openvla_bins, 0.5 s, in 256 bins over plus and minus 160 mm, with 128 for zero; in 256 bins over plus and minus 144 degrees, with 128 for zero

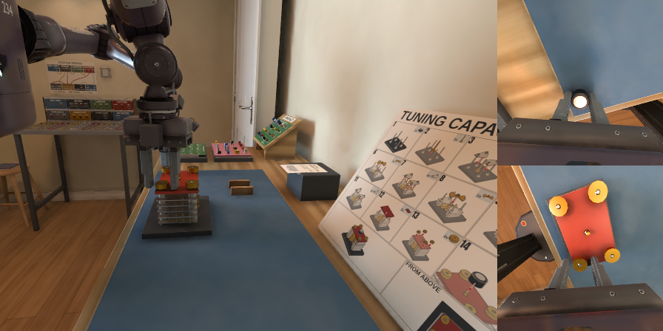R -165 30 519, -3 96 29, 100 5 -4, 38. L -256 11 878, -4 96 29, -23 27 -94, 31. Base. Camera 1148, 4 -96 -29

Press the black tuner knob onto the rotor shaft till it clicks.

137 104 104 128 128 128 88 134 92 104 128 129 128 0 128 128 128
